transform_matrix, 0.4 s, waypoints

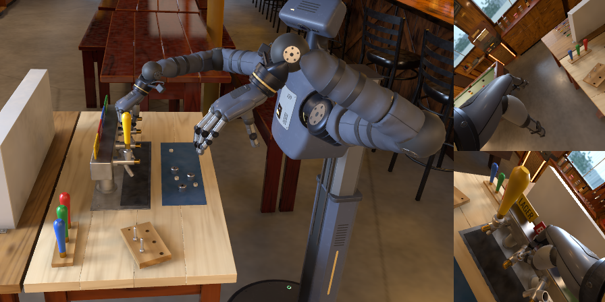R 592 -306 216, 0 -1 -100, 92 40 0, 0, tips 15 39 124, 16 57 125, 7 45 63, -10 43 56, -22 42 51. L 403 440 528, 0 0 -100, -100 0 0, 96, tips 15 12 123, 21 -106 124, 4 -106 125, -13 -107 122, -28 -104 102. Base. Camera 609 1285 969, -21 -86 -47, -98 20 6
right matrix: -0.401 0.916 -0.001 0.592 0.916 0.401 -0.007 -0.306 -0.006 -0.003 -1.000 0.216; gripper: 0.000; thumb: 0.015 0.039 0.124; index: 0.016 0.057 0.125; middle: 0.007 0.045 0.063; ring: -0.010 0.043 0.056; little: -0.022 0.042 0.051
left matrix: 0.000 -1.000 0.001 0.403 -1.000 0.000 0.000 0.440 0.000 -0.001 -1.000 0.528; gripper: 0.096; thumb: 0.015 0.012 0.123; index: 0.021 -0.106 0.124; middle: 0.004 -0.106 0.125; ring: -0.013 -0.107 0.122; little: -0.028 -0.104 0.102
base: 0.000 0.000 0.000

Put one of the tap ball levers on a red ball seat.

right matrix: -0.401 0.916 0.000 0.591 0.916 0.401 -0.006 -0.306 -0.006 -0.002 -1.000 0.210; thumb: 0.017 0.051 0.120; index: 0.018 0.045 0.121; little: -0.021 0.042 0.051
left matrix: 0.000 -1.000 0.000 0.403 -1.000 0.000 0.000 0.440 0.000 0.000 -1.000 0.528
